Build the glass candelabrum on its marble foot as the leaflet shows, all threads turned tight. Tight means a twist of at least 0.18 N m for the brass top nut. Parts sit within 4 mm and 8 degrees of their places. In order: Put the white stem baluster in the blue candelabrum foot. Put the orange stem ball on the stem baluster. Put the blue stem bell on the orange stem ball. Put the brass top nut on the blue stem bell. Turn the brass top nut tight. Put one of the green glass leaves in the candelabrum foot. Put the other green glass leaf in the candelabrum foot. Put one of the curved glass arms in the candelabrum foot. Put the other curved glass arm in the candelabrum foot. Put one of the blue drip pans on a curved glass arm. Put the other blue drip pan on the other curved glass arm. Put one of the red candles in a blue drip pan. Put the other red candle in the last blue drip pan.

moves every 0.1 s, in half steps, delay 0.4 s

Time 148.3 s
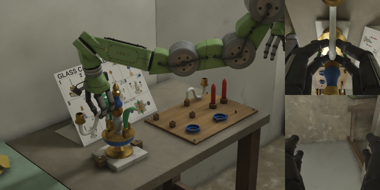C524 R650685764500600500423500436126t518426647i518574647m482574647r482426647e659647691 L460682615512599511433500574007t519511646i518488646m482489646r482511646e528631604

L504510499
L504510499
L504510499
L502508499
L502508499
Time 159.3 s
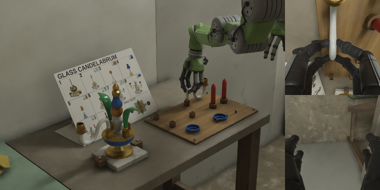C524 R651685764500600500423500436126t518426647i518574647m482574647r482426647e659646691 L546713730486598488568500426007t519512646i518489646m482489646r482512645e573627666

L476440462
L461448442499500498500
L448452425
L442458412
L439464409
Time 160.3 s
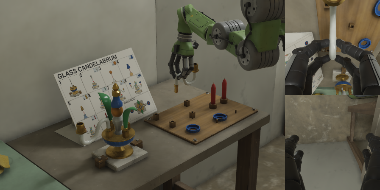C524 R650685764500600499423499436126t518426647i518574647m482574647r482426647e659646691 L531687708487599489567501426007t519512646i518489646m482490646r482512645e571626645

L436484406
L436484406
L437488405500500500500
L437490405
L437490405
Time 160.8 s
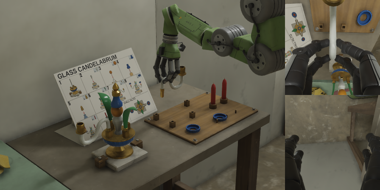C524 R651685764500600499423499436126t518426647i518574647m482574647r482426647e659646691 L516682685487599489567500426007t519512646i518489646m482490646r482512645e569626630

L438492407
L441496408
L444500412
L447502421500500500500
L456506435
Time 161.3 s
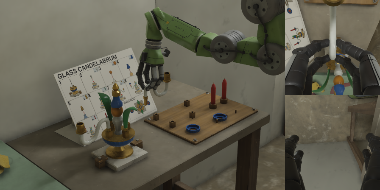C524 R650685764500600500423500436126t518426647i518574647m482574647r482426647e659646691 L497679658488599490567501426007t519512646i518489646m482490646r482512645e566629619

L467508448
L479512465
L489510481
L497506492
hold
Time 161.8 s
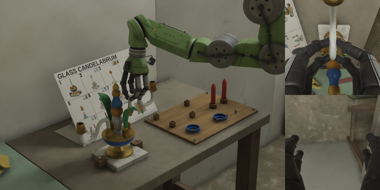C524 R650685764500600500423500436126t518426647i518574647m482574647r482426647e659646691 L485680640488599490567500426007t519512646i518489646m482490646r482512645e562630615

hold
hold
hold
L502498499
L503498501
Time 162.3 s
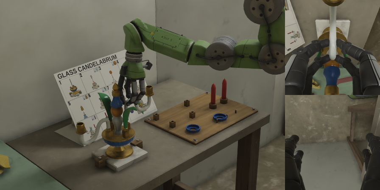C524 R650685764500600500423500436126t518426647i518574647m482574647r482426647e659646691 L483682636488599489567500426007t519512646i518489646m482490646r482512645e561631613

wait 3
L501500497m500530483
L501506497499500498500
L501510497499502498500e492508503
Re501500502 L501510497e494514502
L501510497
L500508500
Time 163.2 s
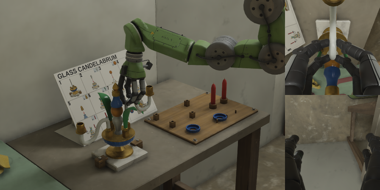C524 R650685764500600500423500436126t518426647i518574647m482574647r482426647e659646691 L483682637488599489567500426007t519512646i518489646m482490646r482512645e561631614

L502510499
L502510499
L501510497
L501510497
L501510497
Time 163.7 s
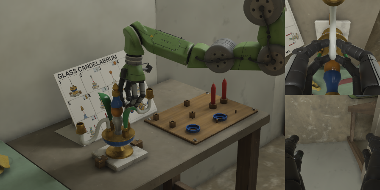C524 R650685764500600500423500436126t518426647i518574647m482574647r482426647e659646691 L483685637488599489566499425007t519512646i518489646m482490646r482512645e561634614

L502510499
L502510499
L502510499
L501508497
hold
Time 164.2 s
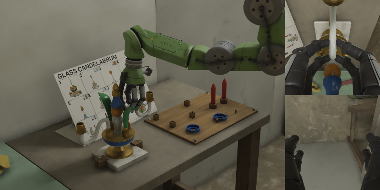C524 R650685764500600500423500436126t518426647i518574647m482574647r482426647e659646691 L483688637488599489566499425007t519512646i518489646m482490646r482512645e561635614

hold
hold
L502500499t499486493i500520490m500519491r500482491
Lt500498499i500504499m500504499r500497499
Lt500501500i500499500m500499500r500501500
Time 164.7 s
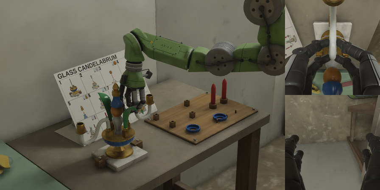C524 R650685764500600500423500436126t518426647i518574647m482574647r482426647e659646691 L483691637488599489566499425007t519512646i518489646m482490646r482512645e561636614

Lt500501500i500499500m500499500r500501500
L501500497t500501500i500499500m500498500r500501500
Lt500502500i500498500m500498500r500502500
Lt500506500i500494500m500493500r500506500
Lt500505500
Lr500503501
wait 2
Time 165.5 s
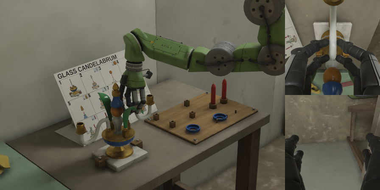C524 R650685764500600500423500436126t518426647i518574647m482574647r482426647e659646691 L483691637488599489566499425013t519515647i518486647m482486647r482515646e561636614

hold
L505484502t500504500i500496500m500496500r500504500
Re500498500 L511466507t500509500i500490500m500490500r500510500e501492504
L519446517502498499500t500514500i500485500m500486500r500515500e502492506
Re500498500 L528438526501496497500t500516500i500483500m500483500r500517500e503492509
L542438541501492497500t500512500
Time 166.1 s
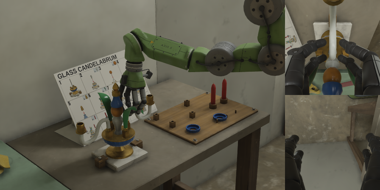C524 R650685764500600500423500436126t518426647i518574647m482574647r482426647e659646691 L483691637488599489566499425024t519520647i518480647m482480647r482520647e561636614

L553450554504486499500
L565470566506482498500
L576488573507478495500r500502500
L586510570506474494500m500499500
L587526563509472495500
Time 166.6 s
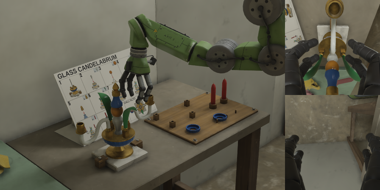C524 R650685764500600500423500436126t518426647i518574647m482574647r482426647e659646691 L489678643489599490568500427060t519539647i518462647m482462647r482538647e563633615

L589540554509472495500
L590550547508474493500
L591558536506474494500
L588566529506476494500
L585574519507478495500
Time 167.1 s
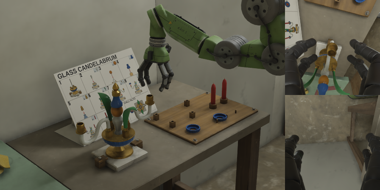C524 R650685764500600500423500436126t518426647i518574647m482574647r482426647e659646691 L510678662493600494583503445065t519541647i518460647m482459647r482541647e573634617

L579578513507480495500
L568582506505482496500
L554580504505486496500
L538572500503490497500
L523560498503494497500
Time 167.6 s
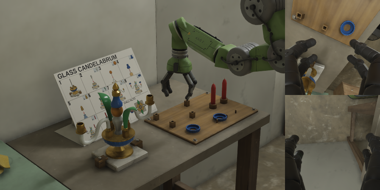C524 R651685764500600500423500436126t518426647i518574647m482574647r482426647e659646691 L531693670497600497593501462065t519541647i518460647m482459647r482541647e581638612

L510544499
L504526499
L501510497
hold
hold
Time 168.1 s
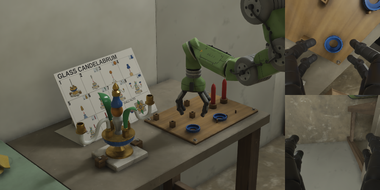C524 R651685764500600500423500436126t518426647i518574647m482574647r482426647e659646691 L544712672500600500596500474065t519541647i518460647m482459647r482541647e586644608

hold
hold
hold
L499500498
hold
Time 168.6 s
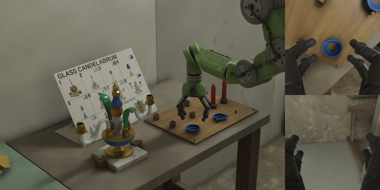C524 R650685764500600500423500436126t518426647i518574647m482574647r482426647e659646691 L544716672501600501596499474065t519541647i518460647m482459647r482541647e586646607

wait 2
L501484497
L501476497
Re500498500 L500504500e499510503
L502542499498500501500
L501558497
L501554497
L499540498
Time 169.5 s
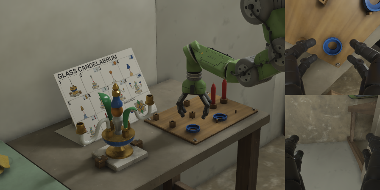C524 R651685764500600500423500436126t518426647i518574647m482574647r482426647e659646691 L544713672500600501596500474065t519541647i518460647m482459647r482541647e586645607

L502526499
hold
L501504497
hold
hold
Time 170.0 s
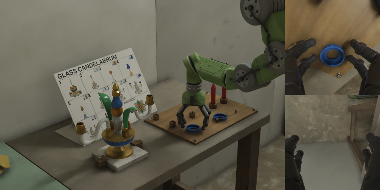C524 R650685764500600500423500436126t518426647i518574647m482574647r482426647e659646691 L544726672500600500596499474065t519541647i518460647m482459647r482541647e585650608

Lm500510500r500492500
Lr500490500
L501498497m500508500
hold
Lm500504500r500495499
Lm500505499r500493498
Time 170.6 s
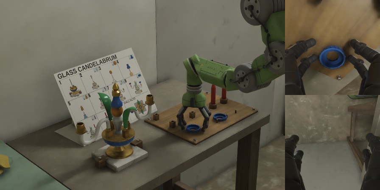C524 R651685764500600500423500436126t518426647i518574647m482574647r482426647e659646691 L544727672500600500596500474065t519541647i518460647m482461647r482540647e585650608

Lm500507499r500492498
Lm500509498r500491498
Lm500511498r500490498
Lm500512497
hold
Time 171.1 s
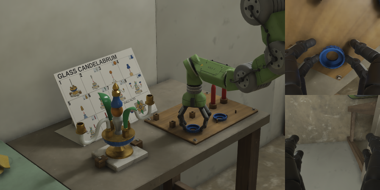C524 R651685764500600500423500436126t518426647i518574647m482574647r482426647e659646691 L544727672500600500596500474065t519541647i518460647m482467647r482532647e585650608

hold
L499482498
L499464498
L496440499
L491422499
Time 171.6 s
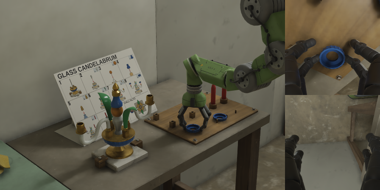C524 R651685764500600500423500436126t518426647i518574647m482574647r482426647e659646691 L544727672500600500596500474065t519541647i518460647m482468647r482532646e585650608

L477406500
L462398500
L448398501
L437406501
L425414498
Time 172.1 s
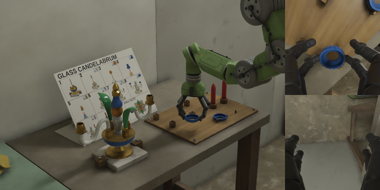C524 R651685764500600500423500436126t518426647i518574647m482574647r482426647e659646691 L543713672500600500596500474065t519541647i518460647m482468646r482532646e586646608

L420418496
L415424493
L409430489500500500500
L407436483
L405440478
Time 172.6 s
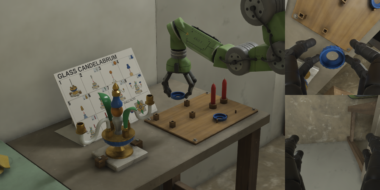C524 R651685764500600500423500436126t518426647i518574647m482574647r482426647e659646691 L527689672500600500596500474065t519541647i518460647m482468646r482532646e579637614

L404444472
L404448468
L406452461503498501500
L407456452
L411462444
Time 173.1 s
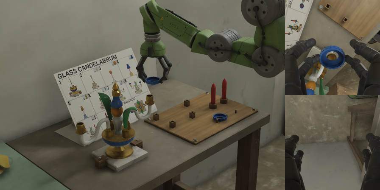C524 R650685764500600500423500436126t518426647i518574647m482574647r482426647e659646691 L503672669501600500596499474065t519541647i518460647m482468646r482532646e563628622

L413466439
L416470430500500500500
L421474424
L427478417
L431484412
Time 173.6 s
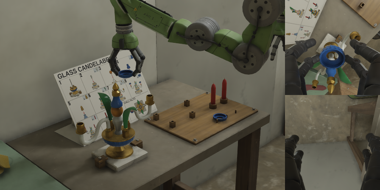C524 R650685764500600500423500436126t518426647i518574647m482574647r482426647e659646691 L478661657502600501597498474065t519541647i518460647m482468646r482532646e546618624

L438488407
L443494403501500502500
L448500399
L454506399
L463512405
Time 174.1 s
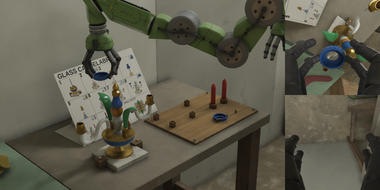C524 R650685764500600500423500436126t518426647i518574647m482574647r482426647e659646691 L458655636503600501597497474065t519541647i518460647m482468646r482532646e530610617

L471518417
L481528439
L488540460501500502500
L495558480
L502572493
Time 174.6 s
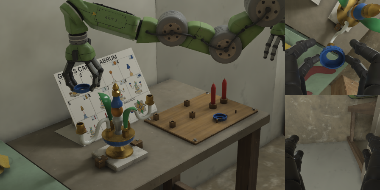C524 R650685764500600500423500436126t518426647i518574647m482574647r482426647e659646691 L445656610503600502597497474065t519541647i518460647m482468646r482532646e520607606

L505572502
L503560503
L503542501
L504528501
L504512501
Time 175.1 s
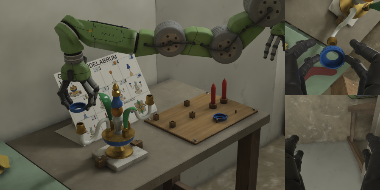C524 R650685764500600500423500436126t518426647i518574647m482574647r482426647e659646691 L443670603503600503597498474065t519541647i518460647m482468646r482532646e518614601

hold
hold
hold
hold
L504496501
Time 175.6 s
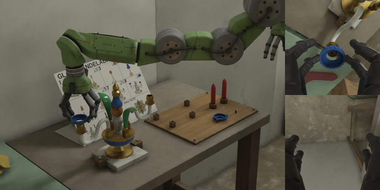C524 R650685764500600500423500436126t518426647i518574647m482574647r482426647e659646691 L443679603503600502597498474065t519541647i518460647m482468646r482532646e518620601

hold
L504496501
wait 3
L504500501
L504504501
L504508501501500502500
L503510501
L502510499
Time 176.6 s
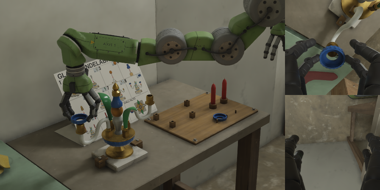C524 R650685764500600500423500436126t518426647i518574647m482574647r482426647e659646691 L443679603503600502597498474065t519541647i518460647m482468646r482532646e519620601

L502508499
L504508499
L504508501
L504508501
L503508501
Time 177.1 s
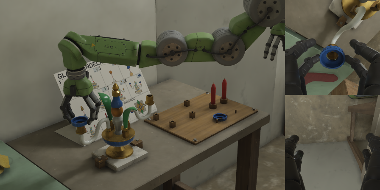C524 R650685764500600500423500436126t518426647i518574647m482574647r482426647e659646691 L443682604502600503597499474065t519541647i518460647m482468646r482532646e519622602

L503510501
L504510499
L504508499
L502508499
L503508501
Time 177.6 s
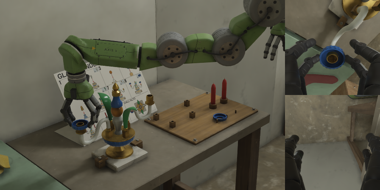C524 R650685764500600500423500436126t518426647i518574647m482574647r482426647e659646691 L443684604502600503597499474065t519541647i518460647m482468646r482532646e519623601

hold
hold
hold
Lm500501500r500499500
hold
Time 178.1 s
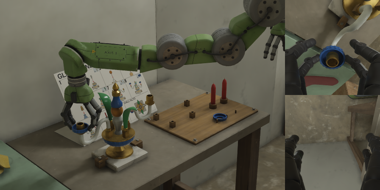C524 R650685764500600500423500436126t518426647i518574647m482574647r482426647e659646691 L443688604502600503597499474065t519541647i518460647m482468646r482532646e519624602

Lm500501500r500499500
Lt500501500i500499500m500500499r500500499
Lt500499500i500501500m500500499r500500499
Lt500498500m500501500r500499500
Lm500501500r500499500
Lt500499500r500500501
L504486499t500501500i500499500m500499500r500502500
L504470499m500498500
L504448501r500501500
L503428501t500501500m500496500r500504500
L505412509m500494500r500505500
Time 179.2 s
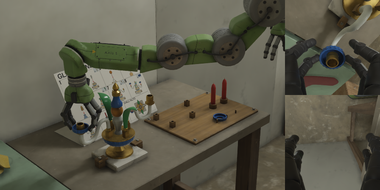C524 R650685764500600500423500436126t518426647i518574647m482574647r482426647e659646691 L443687604502600503597499474063t519539647i518460647m482466646r482534647e519625602

L509406520
L514412540r500503500
L520422559
L528440579
L535456594
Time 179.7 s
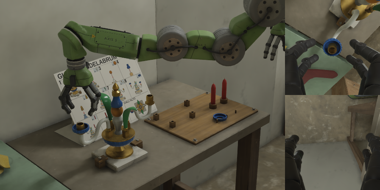C524 R650685764500600500423500436126t518426647i518574647m482574647r482426647e659646691 L444671605501600503597499474065t519541647i518460647m482461646r482539647e520618602

L542472602
L546486603
L550498601
L553504598
L558512594500500500500
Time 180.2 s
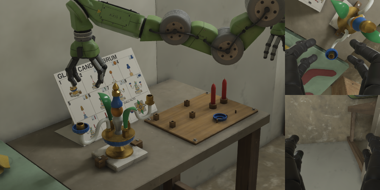C524 R650685764500600500423500436126t518426647i518574647m482574647r482426647e659646691 L449655624501600502597500474065t519541647i518460647m482459646r482541647e523607610

L561518591
L564524588
L567526585
L572530579
L574532574500500500500
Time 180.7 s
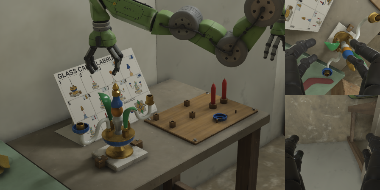C524 R650685764500600500423500436126t518426647i518574647m482574647r482426647e659646691 L462656650501600502597500474065t519541647i518460647m482459646r482541647e532607621

L579536568
L581538563
L585542557
L588544552499502498500
L589544548
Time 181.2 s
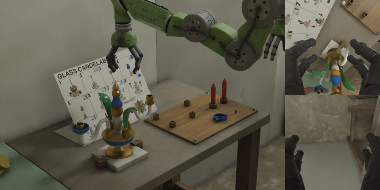C524 R650685764500600500423500436126t518426647i518574647m482574647r482426647e659646691 L480664672500600501597500474065t519541647i518460647m482459646r482541647e544612629

L591544543
L593548536
L595548530
L596548526500500500500
L596548522
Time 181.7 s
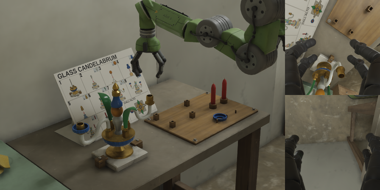C524 R650685764500600500423500436126t518426647i518574647m482574647r482426647e659646691 L503675686500600501596500474065t519541647i518460647m482459646r482541647e557618632

L597550517
L598550513
L598550508
L597550506
L598552502
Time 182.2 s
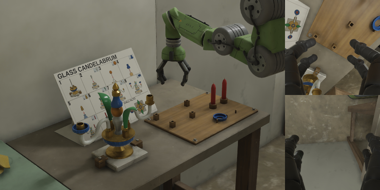C524 R651685764500600500423500436126t518426647i518574647m482574647r482426647e659646691 L528688694500600500596500474065t519541647i518460647m482459646r482541647e570625630

L597552498
L594550495
L585546494500500500500
L571542492
L557536493
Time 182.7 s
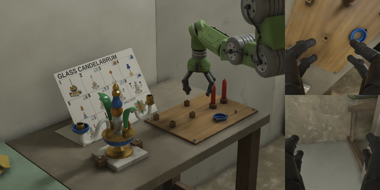C524 R651685764500600500423500436126t518426647i518574647m482574647r482426647e659646691 L554702697500600500596500474065t519541647i518460647m482459646r482541647e580633625

L538528493
L522520497
L509512497
L503504497
hold
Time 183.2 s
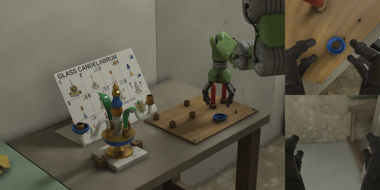C524 R651685764500600500423500436126t518426647i518574647m482574647r482426647e659646691 L573713696499600500596501474065t519541647i518460647m482459646r482541647e586637621

hold
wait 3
L498500494
Le500554494
L499500496
hold
